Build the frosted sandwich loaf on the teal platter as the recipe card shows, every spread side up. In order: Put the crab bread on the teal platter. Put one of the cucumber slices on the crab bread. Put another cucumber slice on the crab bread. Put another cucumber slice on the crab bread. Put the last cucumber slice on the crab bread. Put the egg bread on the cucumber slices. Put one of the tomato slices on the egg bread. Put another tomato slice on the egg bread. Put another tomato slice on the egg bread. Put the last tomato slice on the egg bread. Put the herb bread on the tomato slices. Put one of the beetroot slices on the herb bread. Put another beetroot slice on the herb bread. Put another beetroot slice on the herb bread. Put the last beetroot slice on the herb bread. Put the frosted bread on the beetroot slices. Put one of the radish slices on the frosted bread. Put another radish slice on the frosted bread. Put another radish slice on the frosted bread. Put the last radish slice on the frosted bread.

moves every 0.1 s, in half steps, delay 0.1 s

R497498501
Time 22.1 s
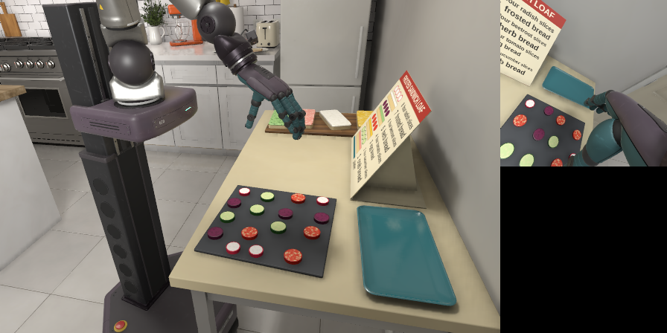C528 R511567414500600500591500458096t515488623i521606624m504606625r487607622l472604602e424457449

B502504500
R498498499 B508515500
B515529499
B521541499
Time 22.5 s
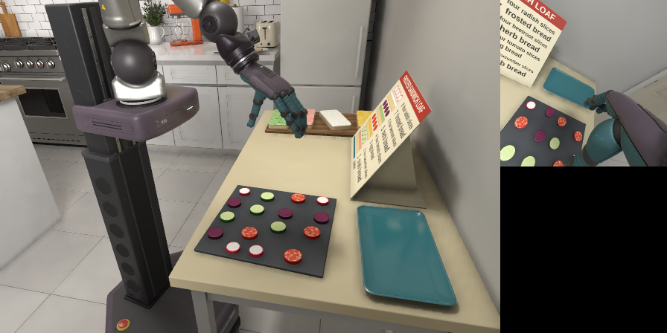C528 R512567415500600500591500458096t515488623i521606624m504606625r487607622l472604602e426457451

B524548499
B525549500
R498500499 B522543499
B517533499
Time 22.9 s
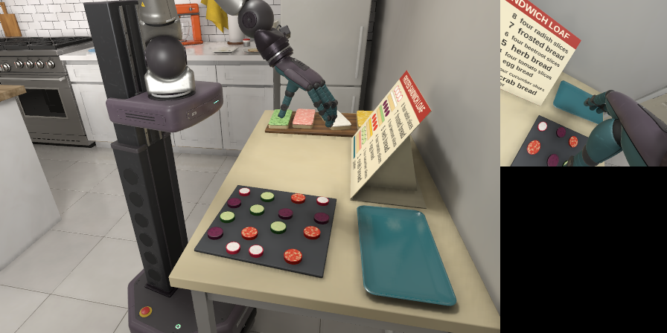C528 R533567431500600500591500458096t515488623i521606624m504606625r487607622l472604602e443457464

B510519500
hold
hold
hold
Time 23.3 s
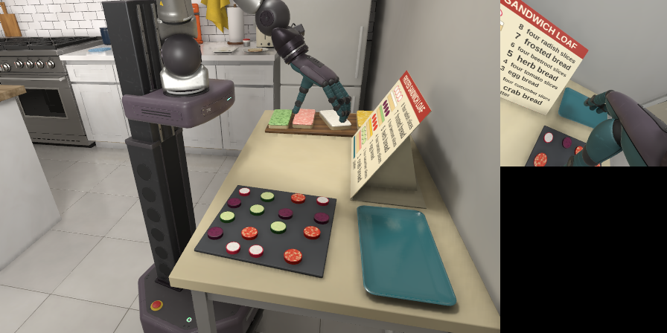C528 R539567436500600500591500458096t515488623i521606624m504606625r487607622l472604602e452457471

hold
hold
hold
hold
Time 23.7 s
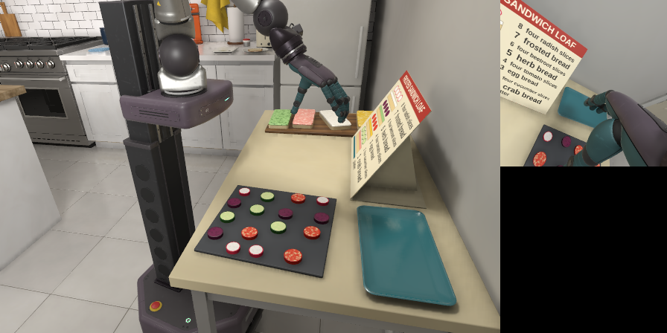C528 R538567435500600500591500458096t515488623i521606624m504606625r487607622l472604602e451457470

hold
hold
Ri498500500m500487500r500495501
Ri496500500m500461491r500472499l501485506
Ri495500500m501444468r501440477l505454502
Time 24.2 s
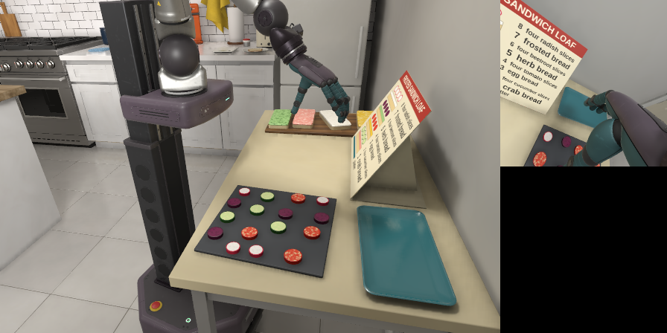C528 R539567435500600500591500458096t515488623i521606624m504606625r487607622l472604602e451457470

Rm502455454r502443452l507437477
Ri498500500m502479461r505469448l506454454
Rm501495480r502494469l504484459
Rr500500490l500500480
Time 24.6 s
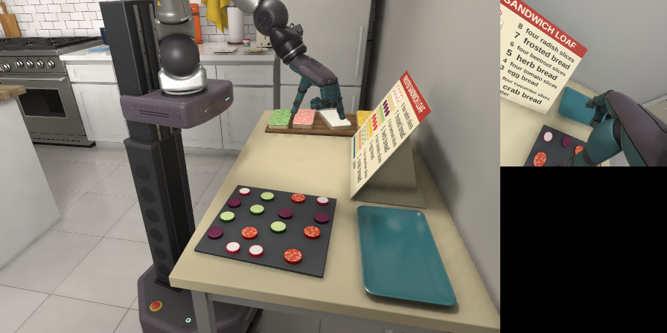C528 R539567435500600500591500458072t515488623i516604624m506544581r490540577l478539581e451457471

Rr500500498l500502495
R506500507t500502501i500498501r500500499l501500497
R527504525500498500500t500513503i500487503m500500498r500500497l501500497
R551506547501496498500t500502501i500498501m500500499r500500499l501500499
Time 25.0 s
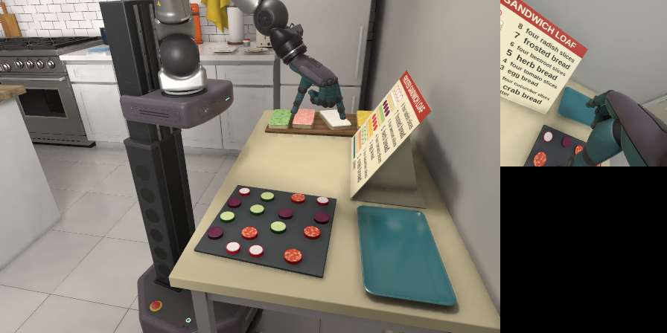C528 R539567436500600500591500458071t515488623i515605624m506544575r490540567l478539561e452457471

R571510567500494500500t500516503i500486502m500500498r500500498l500500498
R578514581500492500500t500501500i500503499m500500501r500500501l500500501
R580514594500488500500t500509502i500494501m500500499r500500499l500500498
R574516603500484500500t500511501i500493500m500500497r500500497l501500497
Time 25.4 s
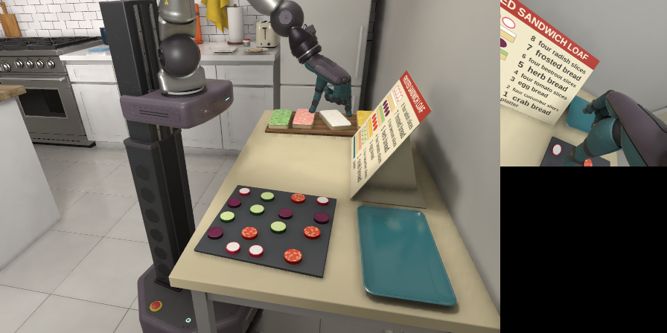C528 R550569446500600500592500461051t515501626i516589628m506544573r490540565l479539559e462457474

R568516609499482497500t500492498i500511497m500500499r500500499l501500500
R559518614499480497500m500500502r500500502l500500502e558510535
R551518620501480498500m500500502r500500502l500500502e550510536
R542518621500480500500m500500502r500500502l500500501
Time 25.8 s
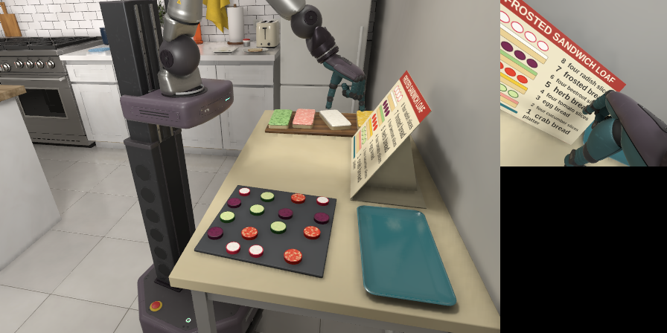C528 R562572462500600500595500469051t515501626i516589628m506544572r490540564l479539558e474459480

R532520623500480500500
R527518626500480500500
R518520629500482500500
R510518628501484498500
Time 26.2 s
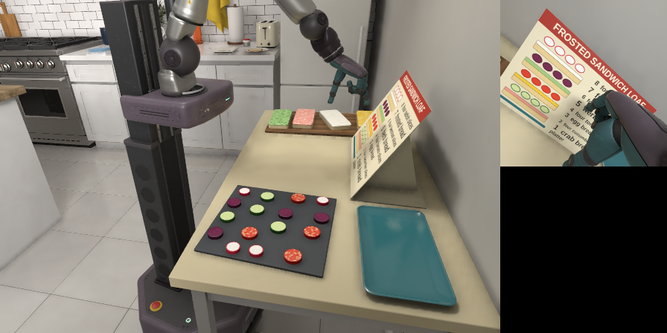C528 R571576487500600500599500483063t515493624i516596626m506544574r490540566l479539559e482461488

R501518627501486498500
R495518626501488498500
R490518629500492500500
R485520629
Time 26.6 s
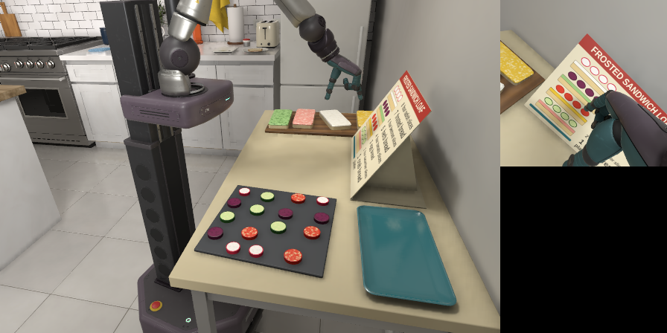C528 R572580510500600500600500492063t515492624i516596626m506544574r490540566l479539559e485463503

R480518627e495518586
R476518626500502500500e490520582
R470518625500504500500e486522578
R466518624501508498500e484524577
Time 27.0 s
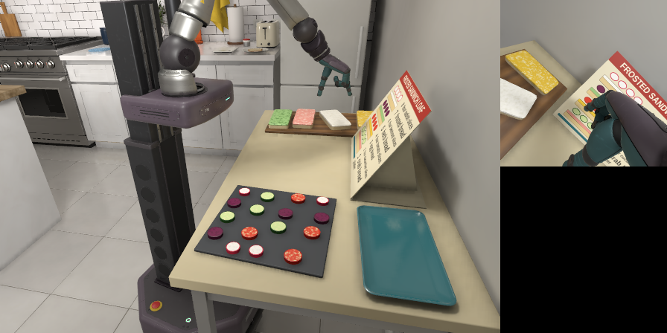C528 R570583531500600500600500494063t515492624i516596626m506544574r490540566l479539559e485466519

R462518623501510498500e483524575
R460518624500510500500e484526571
R458520623500510500500e485530567
R457526619500512500500e488536566
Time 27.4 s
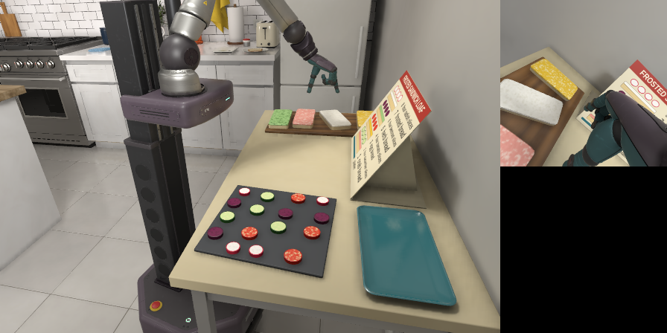C528 R564587557500600500599500488063t515492624i516597626m506544574r490540566l479539559e481470532

R458538612502512501500e490544571
R459556602502510501500e494554577
R466578585500508500500e500566579
R474594563500506500500
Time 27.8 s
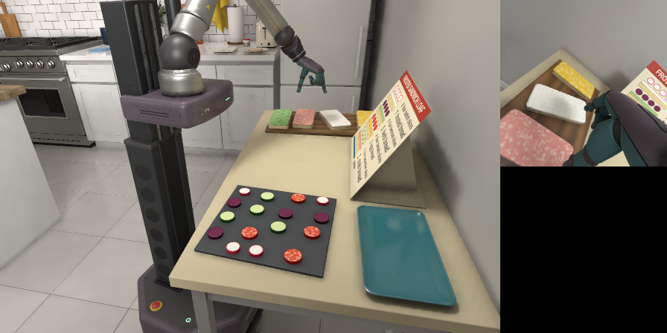C528 R557594578500600500598500481063t515492624i516597626m506544574r490540566l479539559e480477545

R483596539
R490584520
R495564509
R497546503
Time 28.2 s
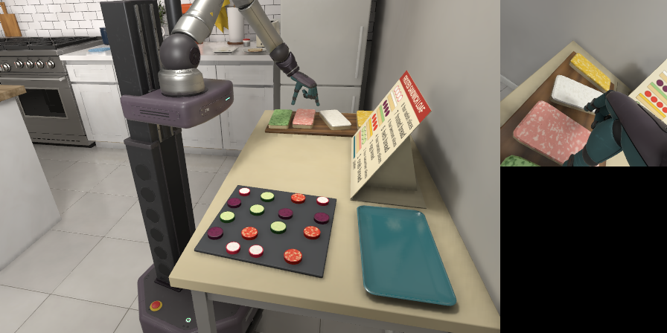C528 R553611587500600500598500478063t515492624i516597626m506544574r490540566l479539559e480490557

R498524499
hold
hold
hold
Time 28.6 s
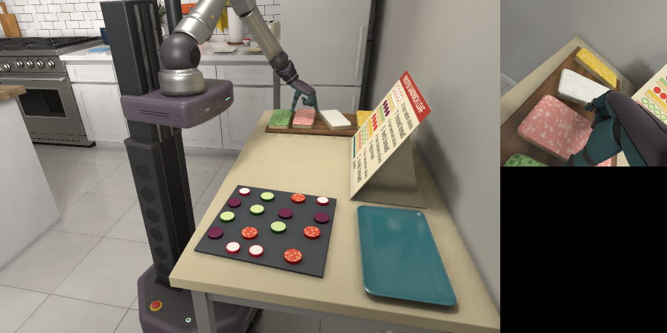C528 R553617587500600500598500478063t515492624i516597626m506544574r490540566l479539559e481494560

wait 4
R499504491
R501512485
R502522488
R500526494
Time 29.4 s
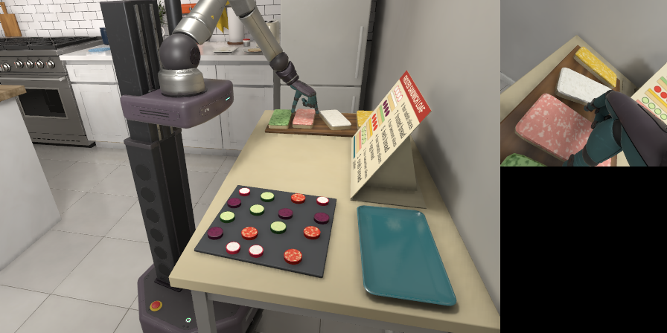C528 R553618586500600500598500478063t515492624i516597626m506544574r490540566l479539559e481495561

R499528497
R499526497
R499524497
R498518499
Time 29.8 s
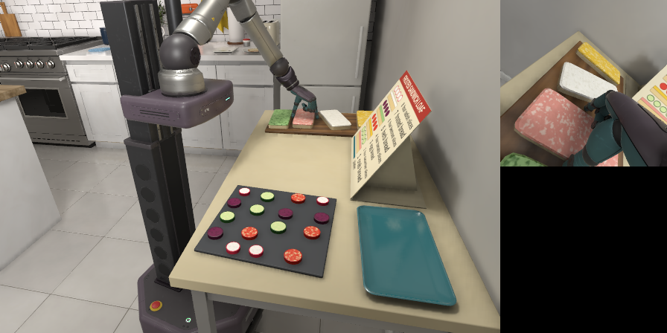C528 R553623586500600500598500478063t515492624i516597626m506544574r490540566l479539559e481499563

R498510499
hold
hold
R499498497t500506500i500500499
R499496497t500512499i500493499
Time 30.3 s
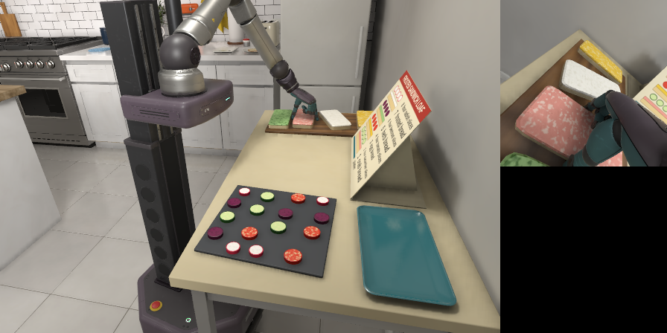C528 R553625586500600500598500478063t515492624i516597626m506544574r490540566l479539559e481501564

R499494497t500512497
Rt500510493
Ri500495494
Ri500495494
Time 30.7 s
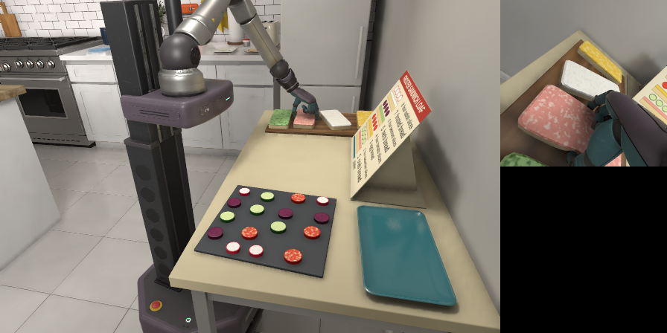C528 R553625586500600500598500478048t515505621i516591625m506544574r490540566l479539559e481500564

Rt500503498i500498500r500500499
Rt500504497i500499501m500500499l500500499
Rm500500498r500500498
hold
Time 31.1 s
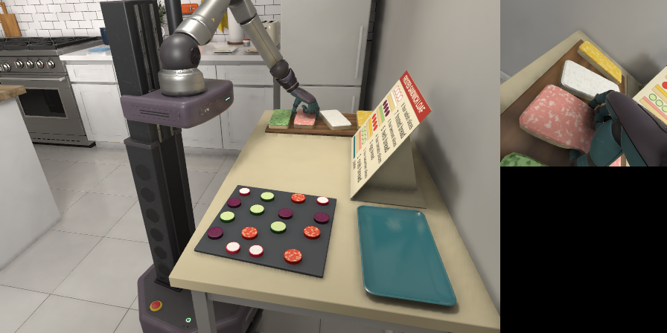C528 R553625586500600500598500478042t516509616i515588623m506544574r490540565l479539559e481500564

Rl500500499
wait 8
R498482499
R498462499
R498436499
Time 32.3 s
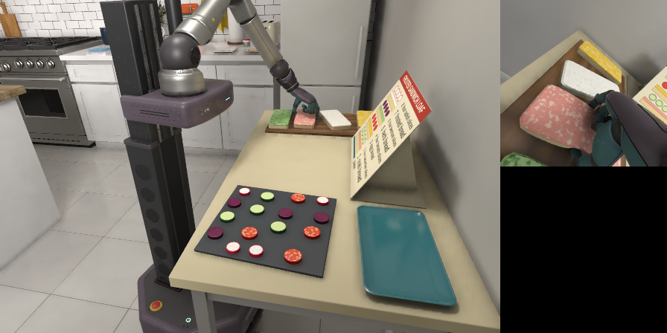C528 R553624586500600500598500478040t516511615i516587622m506544572r490540564l478539558e481500564

R499418497
R501396498500502500500e499428446
R499382497e496422437
R499370497e490422430
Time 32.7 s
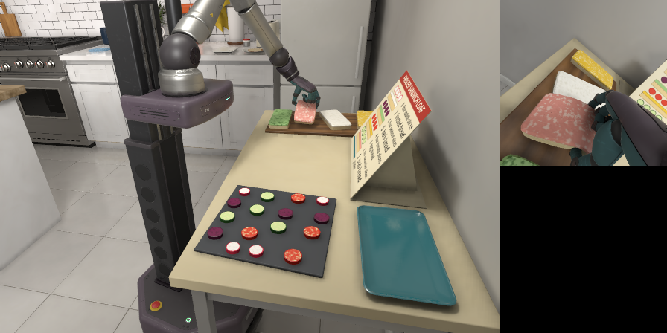C528 R553611585500600500597500478040t516511615i516587622m506544572r490540564l478539558e480490557

R499366491e484426428
R500366489e481430426
R499366485e479436426
R501366479
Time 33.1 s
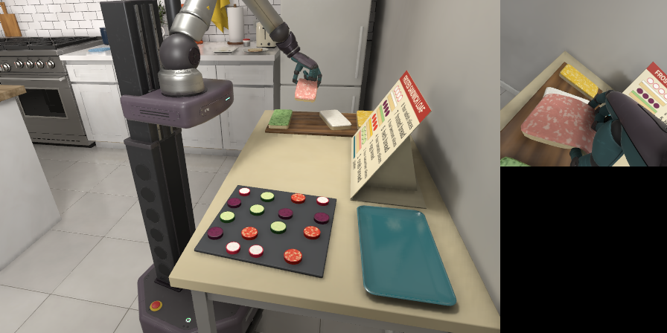C528 R554590585500600500597500477040t516511615i516587622m506544572r490540564l479539558e477475544

R502368473
R504372461
R505380448500498500500
R507400424
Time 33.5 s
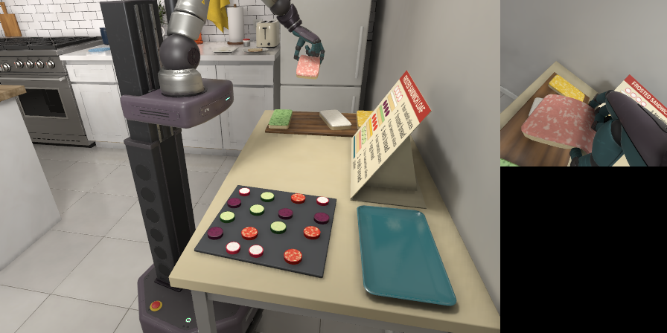C528 R554563580500600500597500477040t516511615i516587622m506544572r490540564l479539558e472465530

R510424401
R513456381
R515480371
R514494366
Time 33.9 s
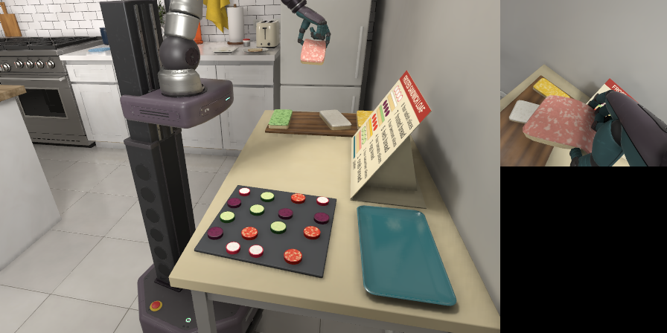C528 R556549567500600500598500478040t516511615i516587622m506544572r490540564l479539558e466458516

R514498366
R514498366
R515500365
R512498366
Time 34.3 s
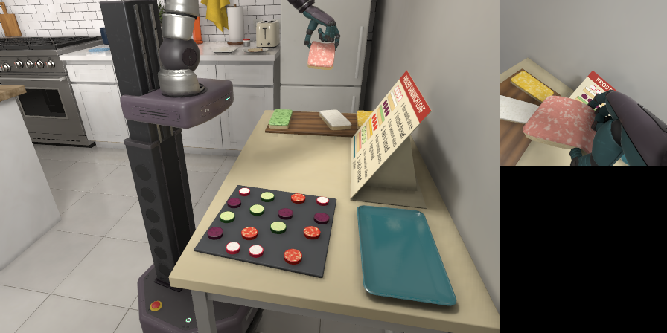C528 R559548540500600500598500478040t516511615i516587622m506544572r490540564l479539558e461455506

R512498366
R512498366
R514498366
R515498365
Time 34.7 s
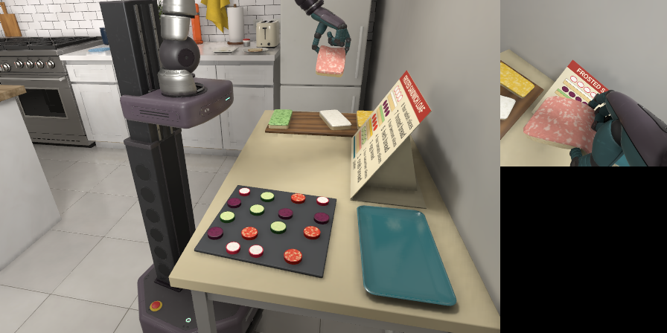C528 R562548516500600500598500478040t516511615i516587622m506544572r490540564l479539558e458454500

R515498365
R514498366
R514498366
R514498366
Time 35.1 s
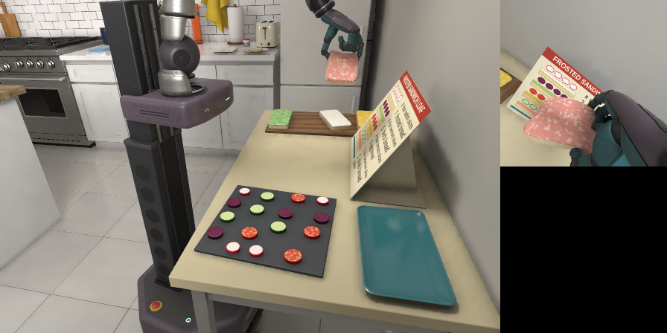C528 R565548491500600500598500478040t516511615i516587622m506544572r490540564l479539558e459454497

R513498364
R513498364
R512498366498498499500
R512498366
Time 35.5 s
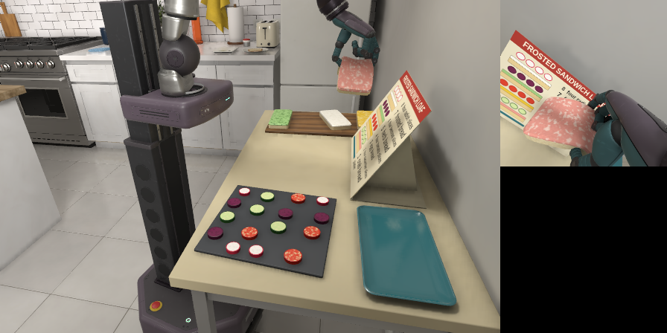C528 R568548467500600500598501478040t516511615i516587622m506544572r490540564l479539558e465455493

R512498366
R512498366
R512498368
R512498368
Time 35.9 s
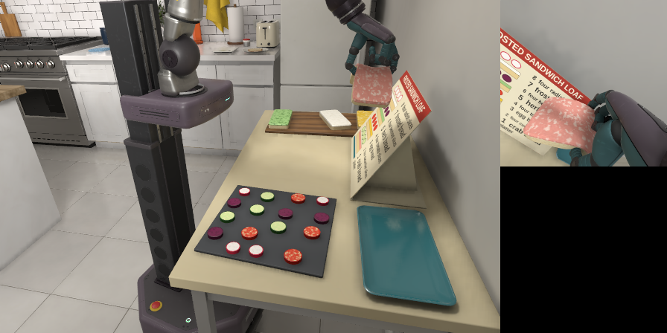C528 R571548443500600500598500479040t516511615i516587622m506544572r490540564l479539558e473458484

R512498368e549532437
R514498366e549538433
R514502366e548544428
R512516372e546550423
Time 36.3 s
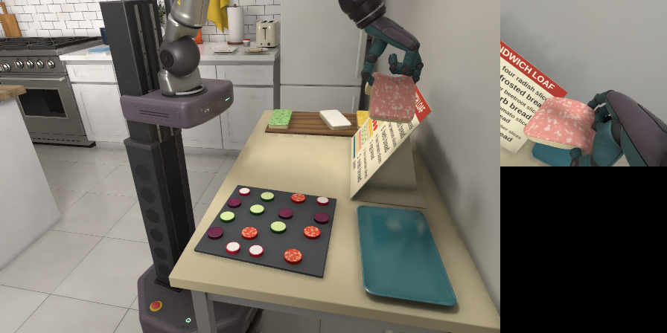C528 R573548422500600500598500479040t516511615i516587622m506544572r490540564l479539558e482463473

R510538382
R508570400
R508596422
R504616444
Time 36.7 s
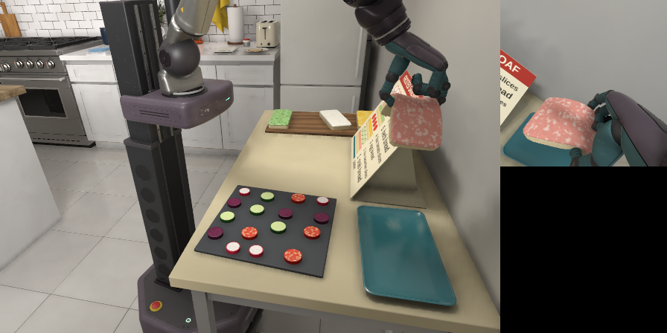C528 R576554397500600500598500479040t516511615i516587622m506544572r490540564l479539558e489473459

R502622460499500497500
R500628472
R500628478
R499630485
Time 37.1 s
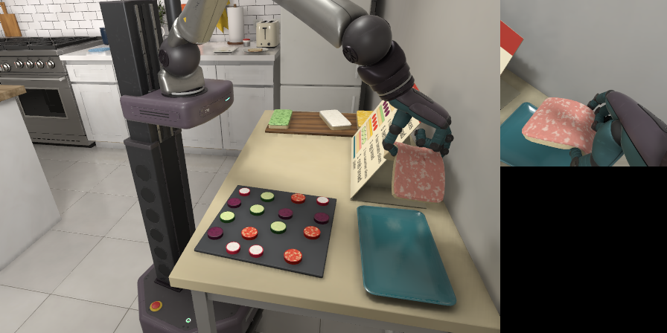C528 R577576388500600500598500479040t516511615i516587622m506544572r490540564l479539558e494484447

R500628489e524572453
R500622496
R499614497
R498602499
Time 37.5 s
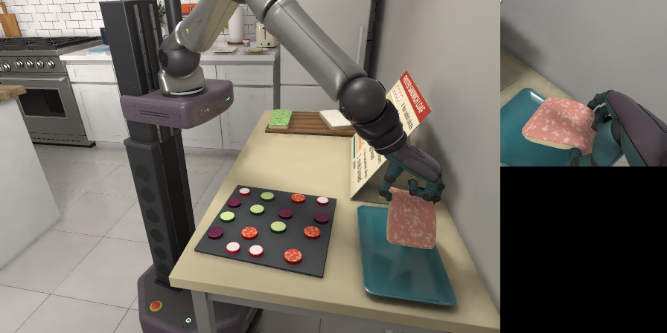C528 R577600385500600500598500479040t516511615i516587622m506544572r490540564l479539558e498497438

R498590499
R497574501
R497562501
R499548502
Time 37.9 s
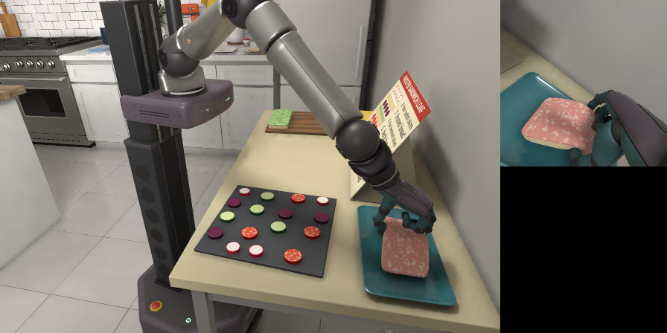C528 R577617385500600500598500479040t516511615i516587622m506544572r490540564l479539558e499508432

R499536502
R499520502
R497508501
hold
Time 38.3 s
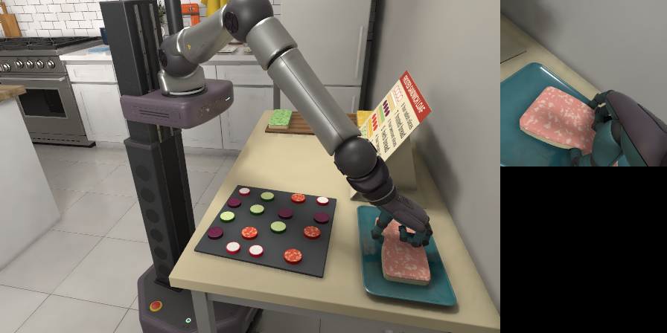C528 R577625385501600500598499479040t516511615i516587622m506544572r490540564l479539558e499513429

hold
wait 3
R499498504500498500500
hold
hold
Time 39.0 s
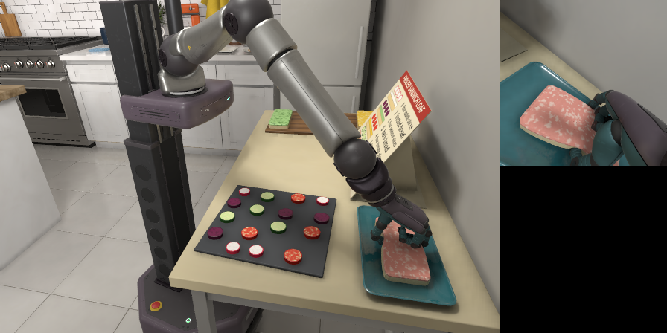C528 R577625385501600500598499480040t516511615i516587622m506544572r490540564l479539558e499514429

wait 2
R497500501t500496505i499503502
Rt500488509i499510503m500500501r500500501l500500501
Rt500482508i500513502m500500502r500500502l500500502
Rt499486503i501507501
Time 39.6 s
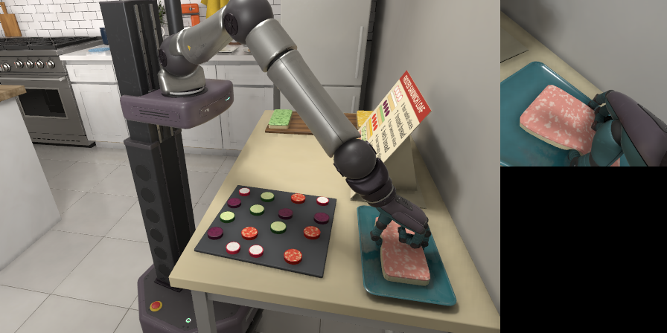C528 R577625385501600500598499480044t516507618i515590624m506544572r490540564l478539558e499514429

Rt501494501i501505500
Rt500498500i500503500
R499496502t500499500
R499490502
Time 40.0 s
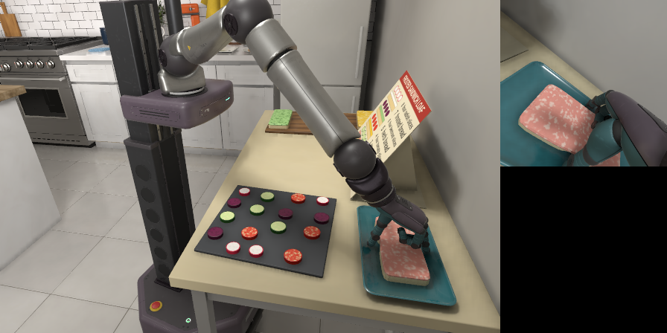C528 R577626385501600500598499480067t516491624i515603625m506544574r490540566l478539560e499514429

R499478502
R497460501
R497448501
R497458501
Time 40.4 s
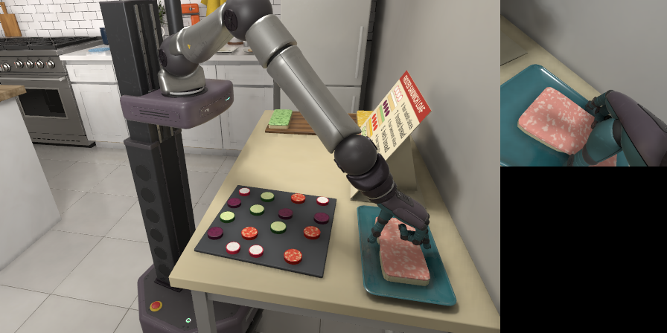C528 R577622385501600500598499480067t515491624i515601625m506544574r490540566l478539560e499511430

hold
hold
hold
R470494510t500507500i500495500
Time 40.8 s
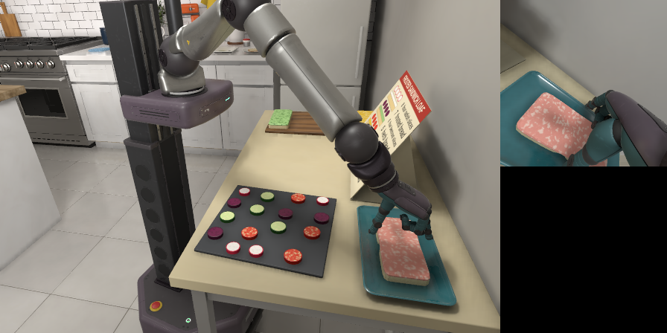C528 R577617385501600500598499480067t515491624i515601625m506544574r490540566l478539560e498508431

R440492518500502500500t500513500i500489500
R404492528t500512499
R385496533500504500500t500509494i500495497
R373500537t500511487i500492487e392456468
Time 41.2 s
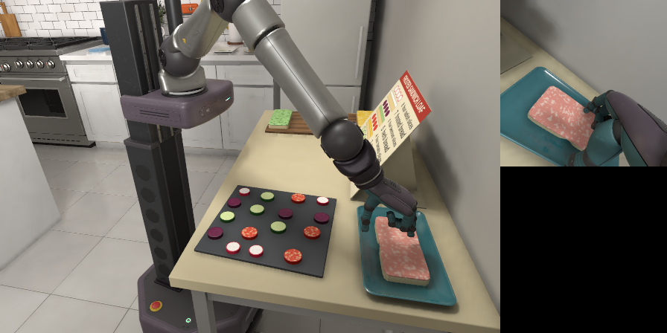C528 R568616388501600500598499479050t515502624i515590626m506544574r490540566l478539560e491502429

R369502540502504501500t501511487i500489487e383466469
R369502540t501510499i501491497m500500499r500500499l501500499e373478467
R369504540502504501500t500499498i500499495m500500501r499500500l501500500
R372506539t498499495i500499493m500500501
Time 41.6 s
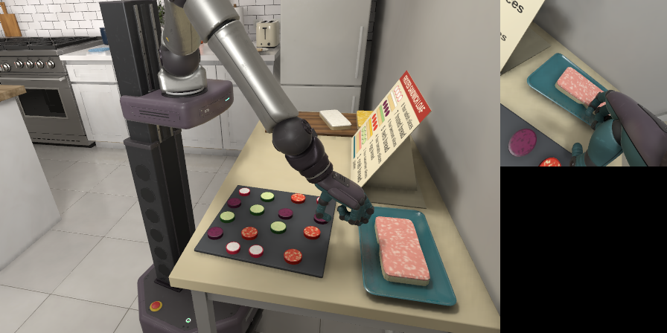C528 R545617395501600500597499477030t516516613i516579615m506544574r490540566l479539560e469495423

R376510539500502500500t499499493i500500492m500500501
R388512535500502500500t500501496
R405516530t501500498m500500499
R431520523
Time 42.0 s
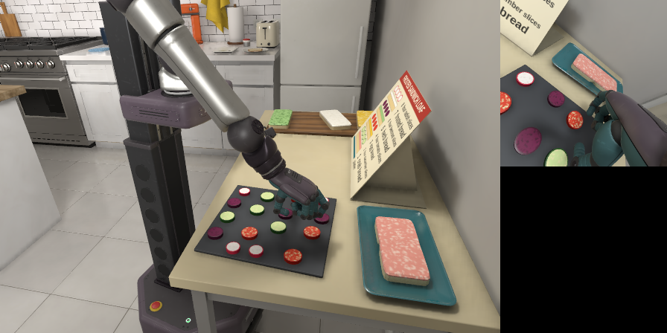C528 R523618401501600500597499475030t515516608i516578608m506544575r490540566l479539560e442497419

R456524515
R478516509
hold
hold
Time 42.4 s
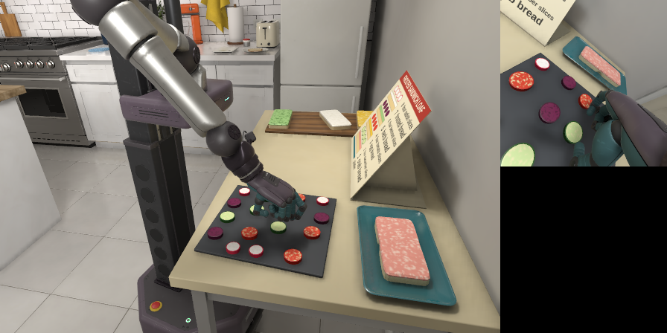C528 R513622404501600500597499475031t516515607i516578608m506544574r490540566l479539560e431502418

hold
hold
R499522504500502500500
R498542506
R498546506
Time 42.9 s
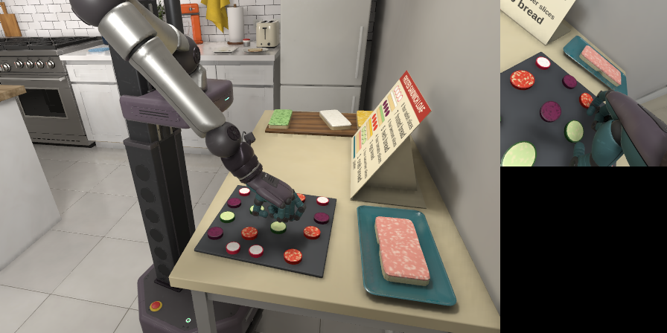C528 R513623404500600500597500474031t516515607i516578608m506544574r490540566l479539560e430503417

R499532502
R499516502
hold
hold
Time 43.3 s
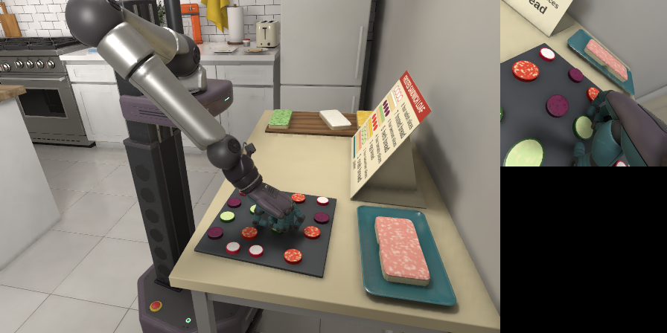C528 R513630405501600500597499474031t516515607i516578608m506544574r490540566l479539560e428511414

hold
R499500502
R499502502
R499506502
R499506502
R499498502
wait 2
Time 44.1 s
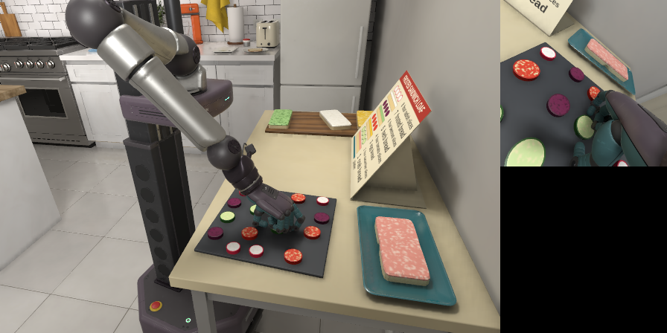C528 R513630405500600500597500474030t516516607i516578608m506544574r490540566l479539560e429511414

hold
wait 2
R499500502t501505499i501495500
R499500502499500502500
Ri501495500
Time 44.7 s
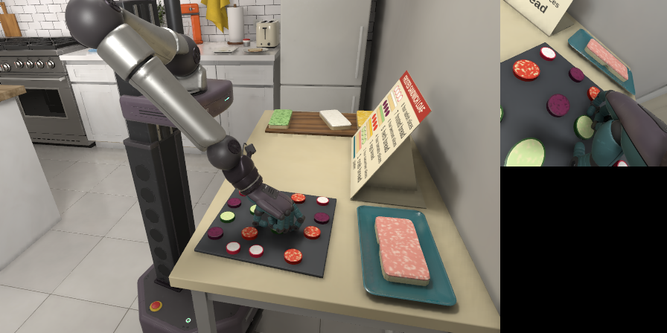C528 R513630405501600500597500474029t516516607i516577608m506544574r490540566l479539560e428511414

Rt499500500i500499500
R499500502t500501500i500499499m500500498r500500498l500500498
Ri500499500m500500497r500500497
Rm500500497l500500498
